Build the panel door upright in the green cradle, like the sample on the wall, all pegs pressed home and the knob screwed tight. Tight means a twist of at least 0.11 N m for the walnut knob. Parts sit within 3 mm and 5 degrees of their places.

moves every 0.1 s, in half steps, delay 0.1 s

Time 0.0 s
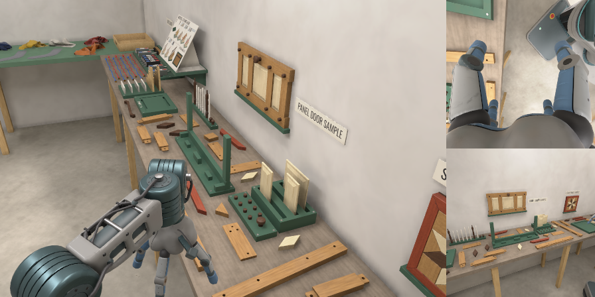C529 R469667405500600500403500523161t500407658i593500658m500593658r407500658e436611345

hold
R500494500
R500480500e501482499
R500464500e499464501
R499452501e503454497
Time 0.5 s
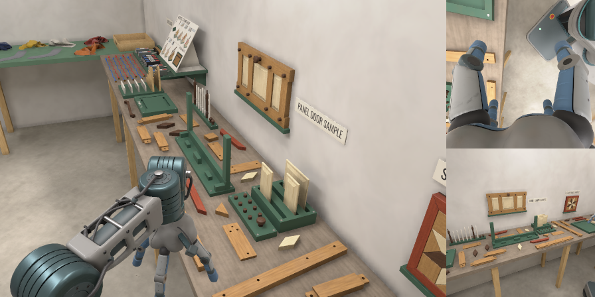C529 R469664405500600500403500523161t500407658i593500658m500593658r407500658e437609344

R500448500e507454496
R501450499e503456497
R500462500e492458506
R499478501e490474507
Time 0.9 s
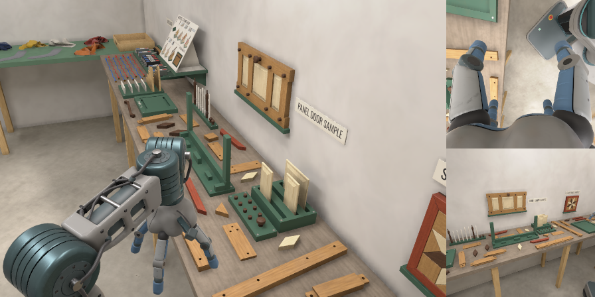C529 R469653405500600500403500523161t500407658i593500658m500593658r407500658e437599344

hold
hold
hold
hold
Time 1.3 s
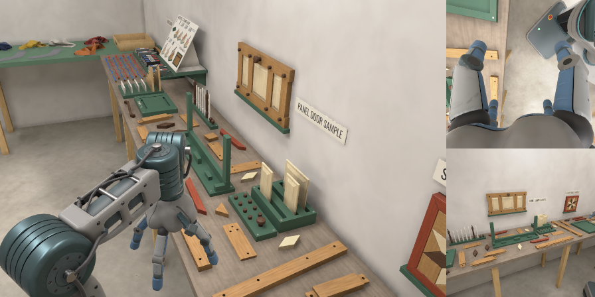C529 R469652406500600500403500523161t500407658i593500658m500593658r407500658e436596345

Rt500506499i501500498m500501498r499500498
Rt500518504i489500503
Rt500539507i479500507m500500499r500500499
Rt500538504i479500506m500496500r504500500
Rt500538499i478500504m500494501r506500501
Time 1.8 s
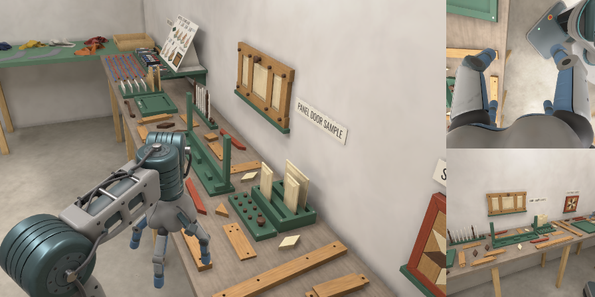C529 R469652406500600500403500523141t500433663i581500661m500594656r406500656e436596345

Rt500532495i478500503m500494501r506500501
Rt500523495i478500502m500493501r507500501
Ri478500500m500493500r507500500
Ri479500498m500493500r507500500
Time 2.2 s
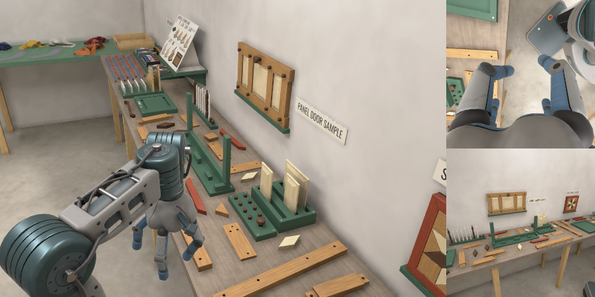C529 R469652406500600500403500523096t500471659i556500665m500586657r414500657e436596345

Ri484500498m500493500r507500500
Ri487500497m500494500r506500500
Ri490500497m500496500r504500500
R501502499500502500500i492500497
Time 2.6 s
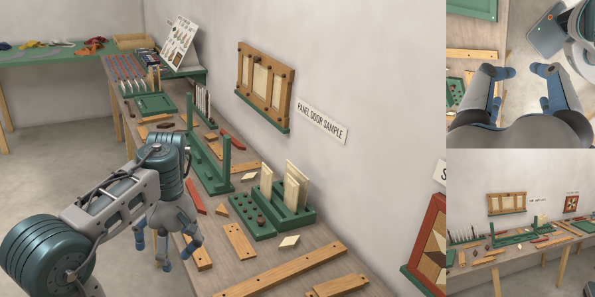C529 R469652406500600500403500523086t500474658i537500663m500578657r422500657e436596345

R510506490499514501500i493500496
R521510481494528503500i494500496
R535514467493544504500i495500497
R546518455490560504500
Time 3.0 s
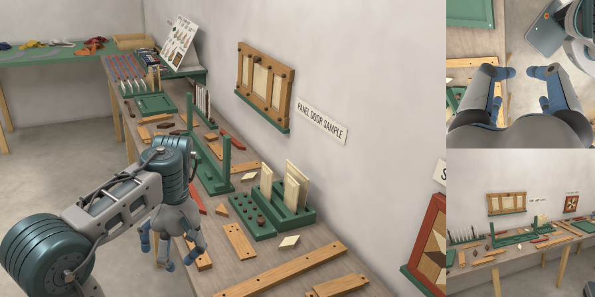C529 R472654403498600498407499537084t500474658i528500658m500577657r423500657e436596345

R557522444489574506500e516496504
R564524436487584507500
R566526431489588506500
R564526428489588503500
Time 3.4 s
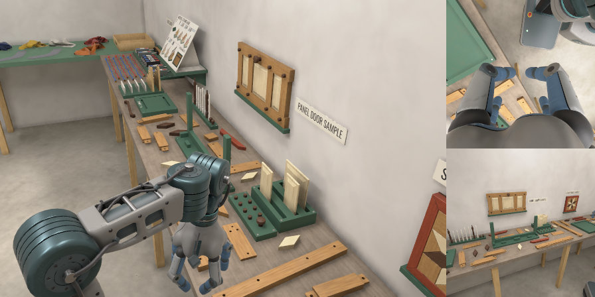C529 R485659390490599493442500582084t500474658i526500657m500577657r423500657e439595346

R564524425489588503500
R565522424490590502500
R565524427490590499500
R562524424490586496500
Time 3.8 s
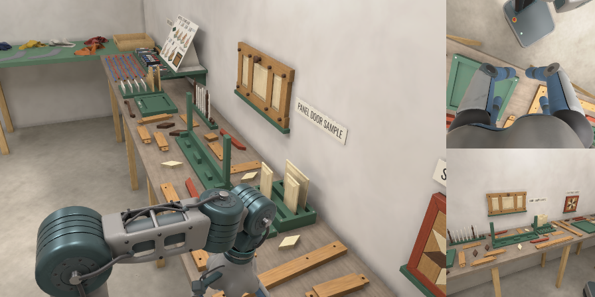C529 R498666374482598495505506600084t500474658i526500657m500577657r423500657e444595347

R555522425491578495500
R550520437491568495500
R537516453491552495500
R528512465494536494500
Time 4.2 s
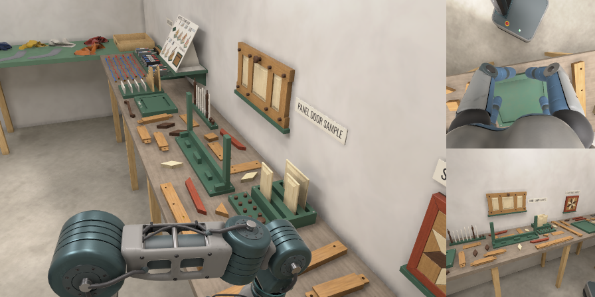C529 R510670358483598498557511581084t500474658i526500657m500577657r423500657e450595346

R514506483497518497500
hold
hold
hold
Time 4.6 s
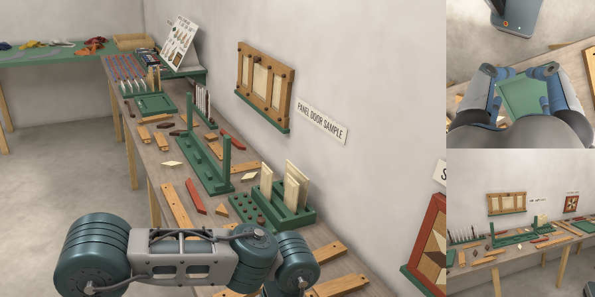C529 R512672355484599499567512573084t500474658i526500657m500577657r423500657e453596345

hold
B506500504
B516500512
B526501521
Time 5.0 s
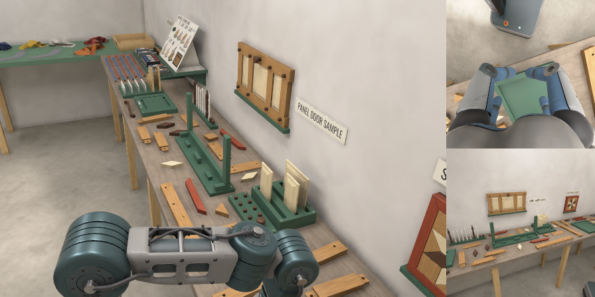C529 R513672357484599499566512574084t500474658i526500657m500577657r423500657e453596346

B536501529
B545501533
B552502538
B558502544
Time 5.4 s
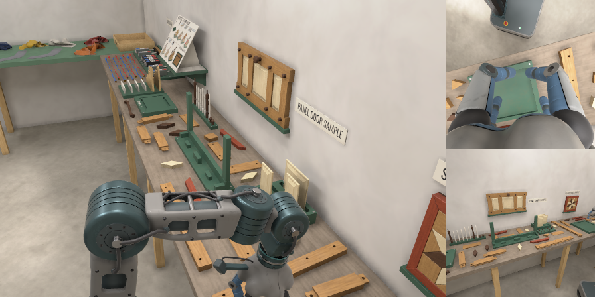C529 R514672385484599497559512580084t500474658i526500657m500577657r423500657e455596366

R498498504 B562503546
B564503547
B564503547
R500500500 B563503545
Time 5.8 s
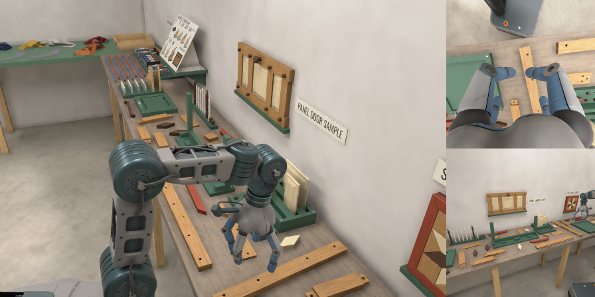C529 R510672431485599495546512588084t500474658i526500657m500577657r423500657e454596401

B559503544
B554502539
B547502533
R500500496 B539501528
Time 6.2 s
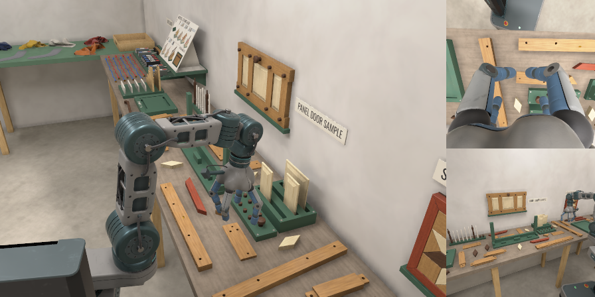C529 R501672470486599492534512593084t500474658i526500657m500577657r423500657e450596435

B529501522
B519501514
R502498495 B509501506
hold
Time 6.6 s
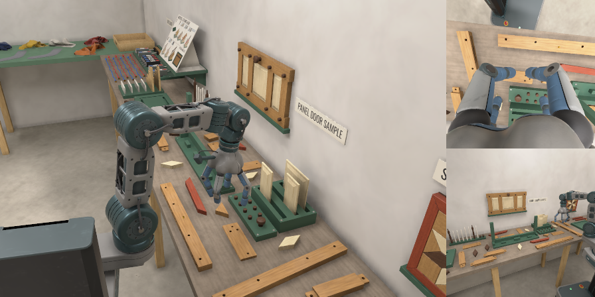C529 R495672488486599491529512595084t500474658i526500657m500577657r423500657e445596452

R501500497
hold
hold
hold
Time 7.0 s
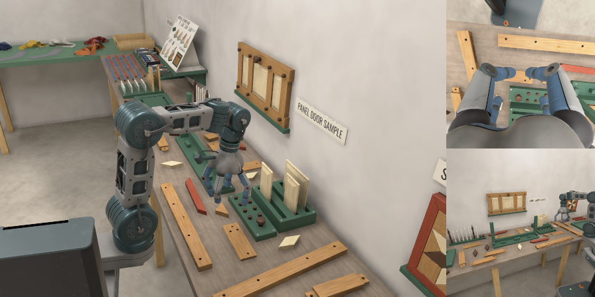C529 R495672487486599492529512595084t500474658i526500657m500577657r423500657e445596452

hold
R512506493499512498500 B500500500
R528514483497526497500
R545522472496540495500
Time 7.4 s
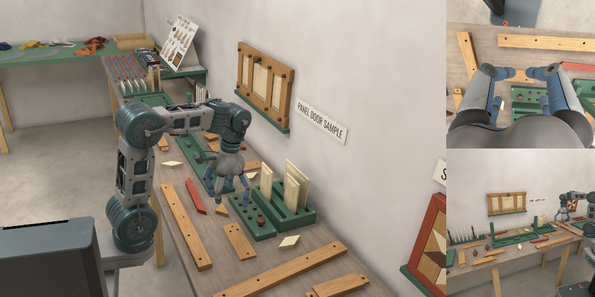C529 R497673486487599492535512593084t500474658i526500657m500577657r423500657e446596452

R559530465495554493500
R571538456495566491500
R581542448493576488500
R586544444494580483500
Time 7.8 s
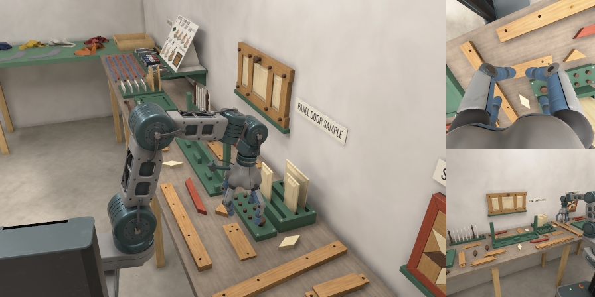C529 R511680478488599494571513569084t500474658i526500657m500577657r423500657e453598454

R585546442493580481500
R585548442495580481500
R583548443495578481500
R577550445495572481500
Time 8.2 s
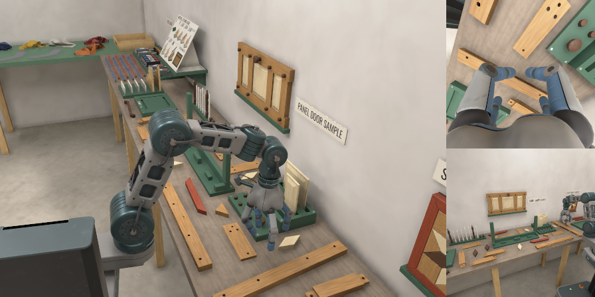C529 R529690465496600494599504516084t500474658i526500657m500577657r423500657e463601454

R568554453495564481500
R545556468497546486500
R525552482498526490500
R512546493500512494500
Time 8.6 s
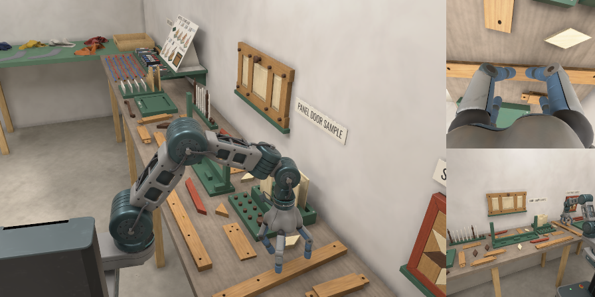C529 R542702456503600491597494475084t500474658i526500657m500577657r423500657e473607453

R504538499
R500522500
hold
hold
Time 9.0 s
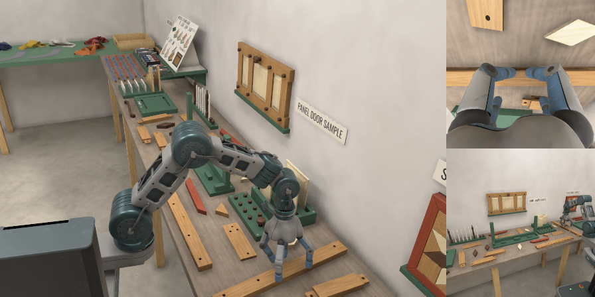C529 R543708455505599491596492472084t500474658i526500657m500577657r423500657e476609454

hold
hold
R499512503
R500526504
R500530504
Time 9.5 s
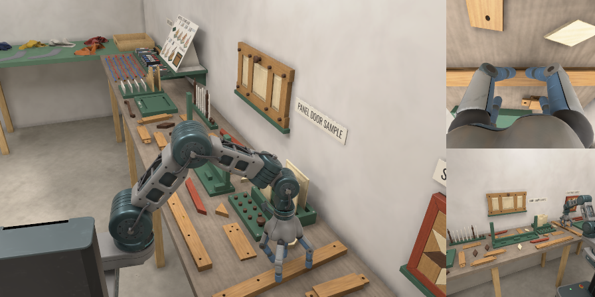C529 R543709456505599491596492472084t500474658i526500657m500577657r423500657e477610454

R499526503e511508496
R498524501
R499524498
R500514500
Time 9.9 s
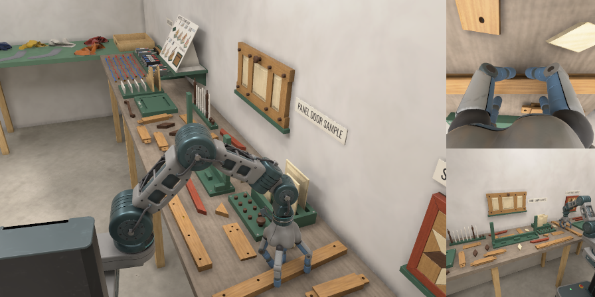C529 R543715456505599491596492472084t500474658i526500657m500577657r423500657e479612454

hold
hold
hold
Ri492500501m500489500r511500500
Rt500510500i488500498m500479502r521500502
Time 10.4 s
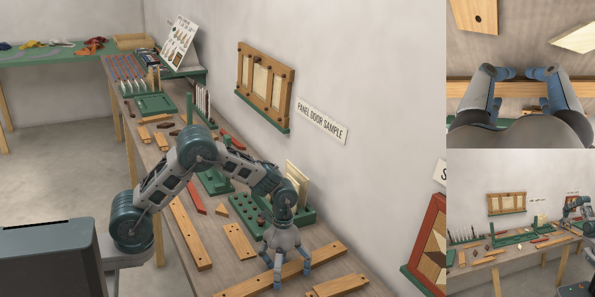C529 R543717456505599491596492472084t500474658i526500657m500577657r423500657e480612454

Rt500518498i487500497m500479501r521500501
Rt500519497i485500494m500479500r521500500
Rt500520494i483500492m500479499r521500499
Rt500523490
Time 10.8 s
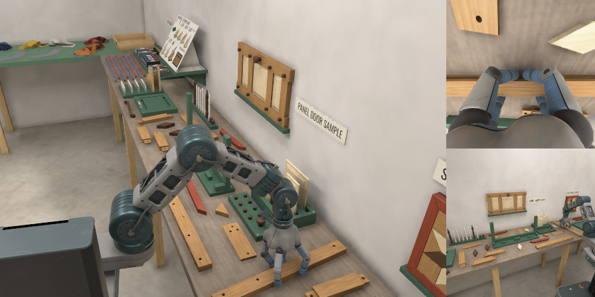C529 R542717456505599491596493472063t500482659i519500658m500564659r436500659e480612454

Rt500523489
Ri485500493
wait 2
R502486499
R502470499
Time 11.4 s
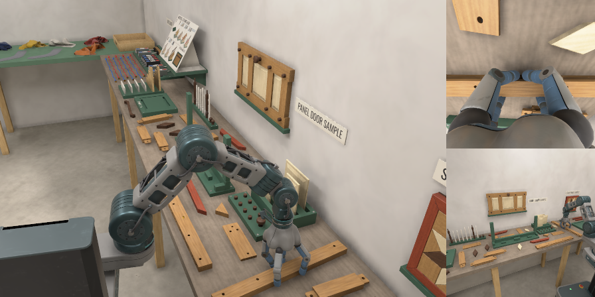C529 R542717456505599491596493472062t500484660i518500657m500565659r436500659e480612454

R500456500
R498448501
R500442504499496498500
R499434509500490496500
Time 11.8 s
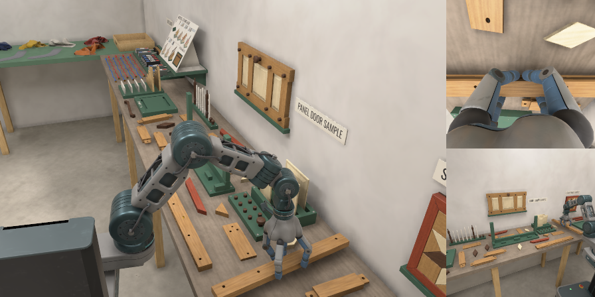C529 R543707456505599491596492472062t500484660i518500658m500565659r436500659e476609453

R495416521502480493500
R491400531503468490500
R485398544503454486500
R481406552501444485500
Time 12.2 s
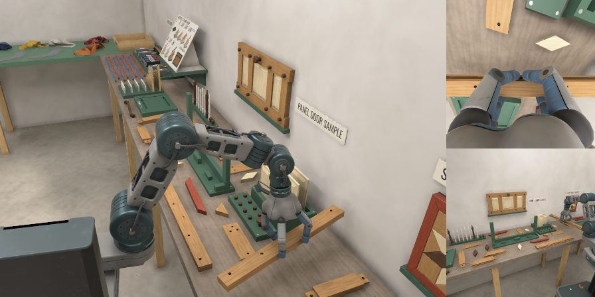C529 R541688461513599494599486491062t500484660i518500658m500565659r436500659e467603453

R482418554498438484500
R482430554496438484500e448482488
R481438550494440483500
R480442548494440483500
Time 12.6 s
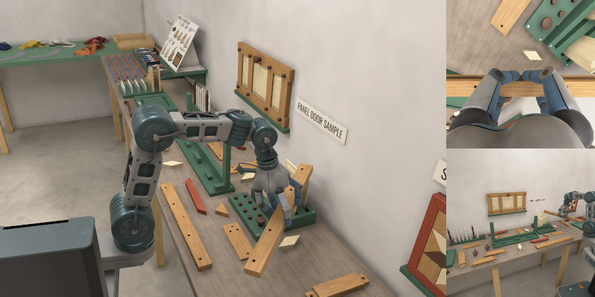C529 R538672473526596502590475535062t500484660i518500658m500565659r436500659e454598452

R480448553491440482500
R481450552490440480500
R481450550488440481500
R480452548488442479500
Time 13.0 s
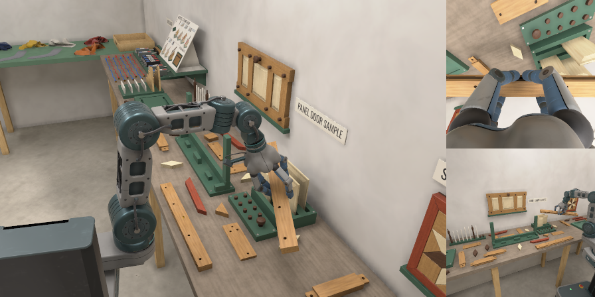C529 R534660485537592510561468573062t500484660i518500658m500565659r436500659e444595450

R479452551487444477500
R478452554484444476500
R480452553483444472500
R480454553485446472500
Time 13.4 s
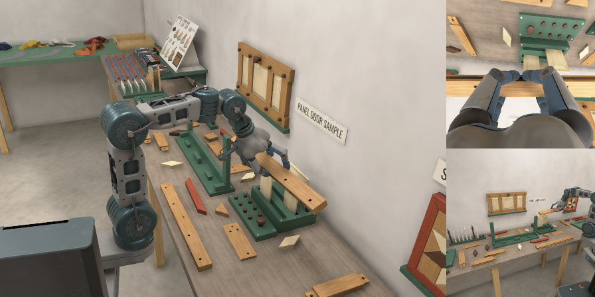C529 R530650496546587518519470594062t500484660i518500658m500565659r436500659e437595450

R480458548486452473500
R481462546486460475500
R486470535490470478500
R488478526492480486500
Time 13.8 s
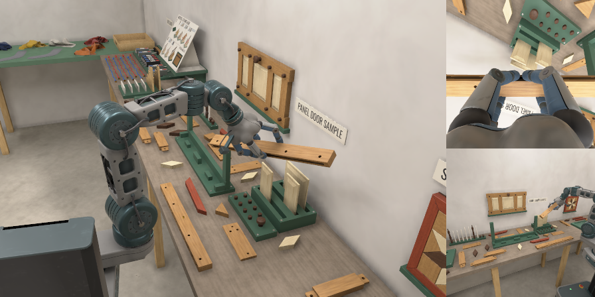C529 R526642507555579527481481596062t500484660i518500658m500565659r436500659e431595449

R495488510497490493500
hold
R500498500500500500500
hold
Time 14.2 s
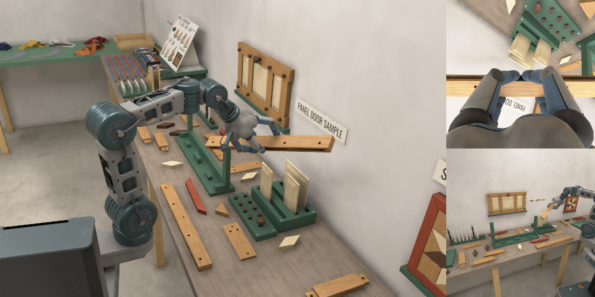C529 R525640509557577528473485595062t500484660i518500658m500565659r436500659e430595449

hold
B501500501
B507500511
B518500528
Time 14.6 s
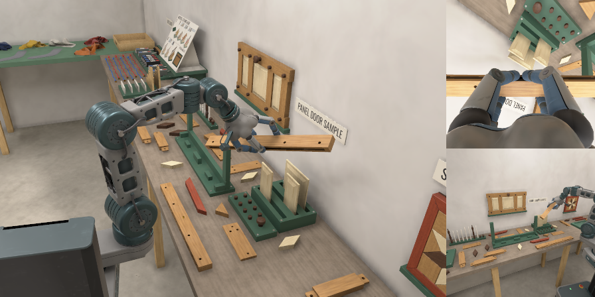C529 R525639510557577528473485595062t500484660i518500658m500565659r436500659e430595449

R495500508 B527501544
B531501550
B528501544
B519501528
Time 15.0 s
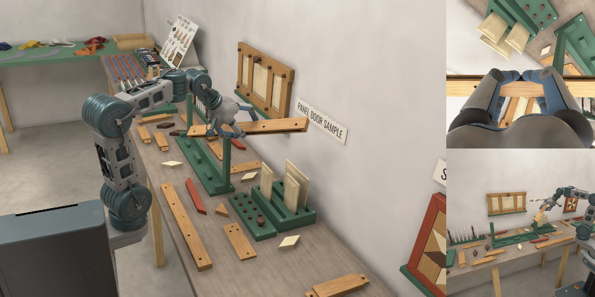C529 R509640538552577536461485591062t500484660i518500658m500565659r436500659e424595463

R503496493
R504496491
hold
hold
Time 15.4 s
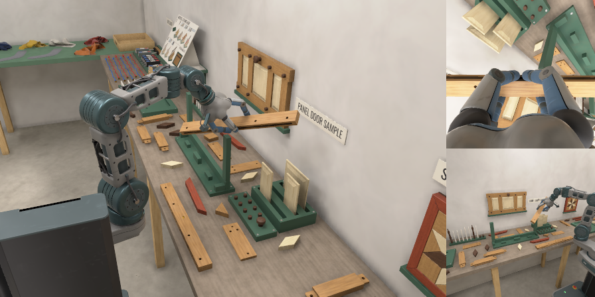C529 R505639543551577537458485590062t500484660i518500658m500565659r436500659e420595469

hold
hold
R494502511495496495500
R486506531487490488500
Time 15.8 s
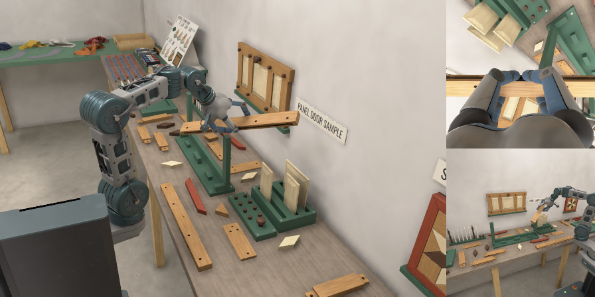C529 R505640544552577537458485590062t500484660i518500658m500565659r436500659e421595469

R478512551480484482500
R471516561474478475500
R465522570467474468500
R458526576462472465500
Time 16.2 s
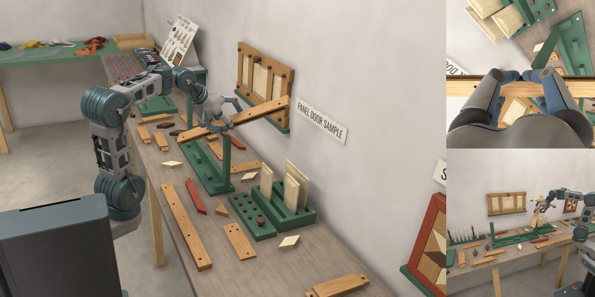C529 R500643555558575532445507583062t500484660i518500658m500565659r436500659e419595477

R454528577460472463500
R455530570458472464500
R456532566456474464500
R458534564456474464500
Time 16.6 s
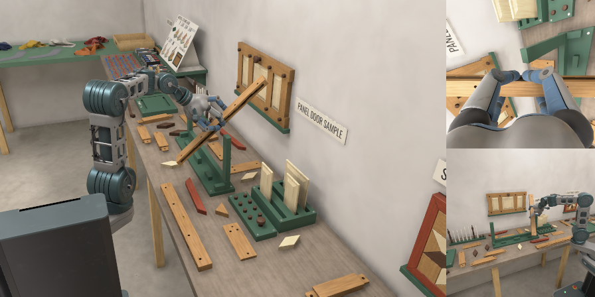C529 R491649570571566524436546562062t500484660i518500657m500565659r436500659e415595493

R457536560456474464500
R456536554456474464500
R457536551456472466500
R457538551457472468500
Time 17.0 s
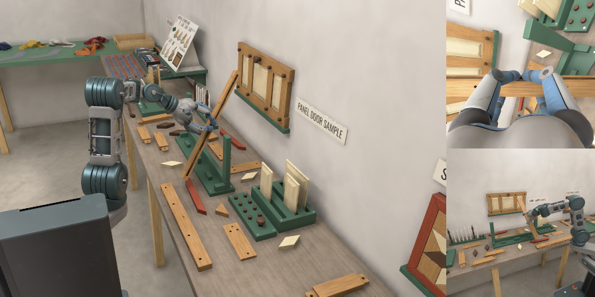C529 R482657583583553519444578529062t500484660i517500657m500565659r436500659e409599511

R459540549457474468500
R458540547457472468500
R458540547457470468500
R460542545457472468500
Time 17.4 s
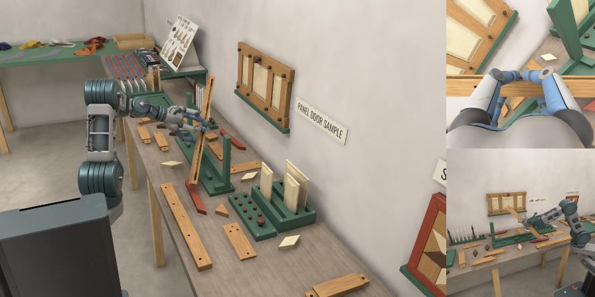C529 R474665594590538522463592490062t500485660i517500657m500565659r436500659e401605526

R462546546457472468500
R465548548457472468500
R474550544457474468500
R480554543456476466500
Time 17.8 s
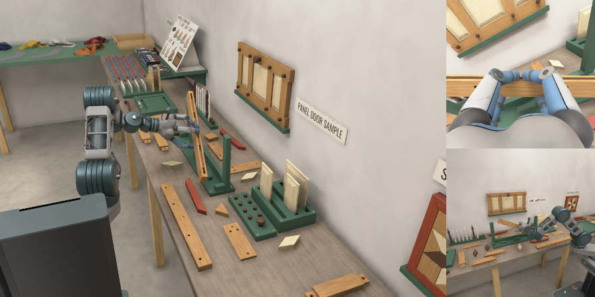C529 R466675604592525531491588454062t500485660i517500657m500565659r436500659e394615539

R493554536462482465500
R504552528469488469500
R516548519482492479500
R523546514492496491500
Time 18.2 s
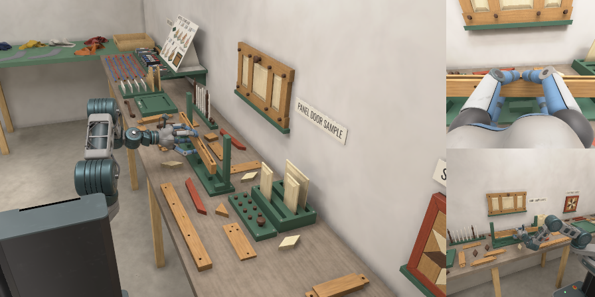C529 R465686612592512536517572433062t500485660i517500657m500565659r436500659e391631550

R524542509
R520534508
R511518504
hold
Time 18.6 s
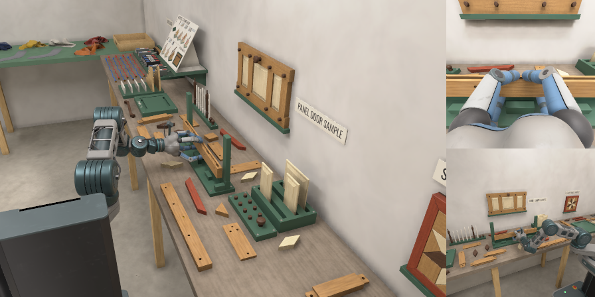C529 R470695614592511537519570431062t500485660i517500657m500565659r436500659e394640554

hold
hold
R503506504499500496500
R505512505498500492500
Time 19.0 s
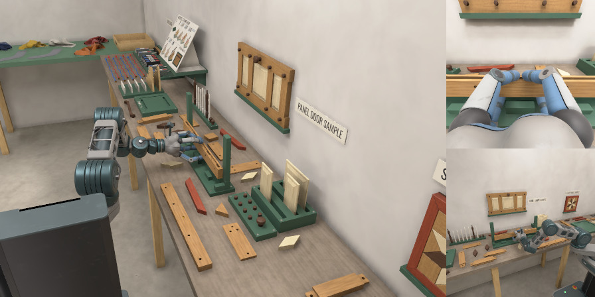C529 R470695614592511537519570432062t500485660i517500657m500565659r436500659e395641554

R503518505498500492500
R500518502
R500516500
R500512500
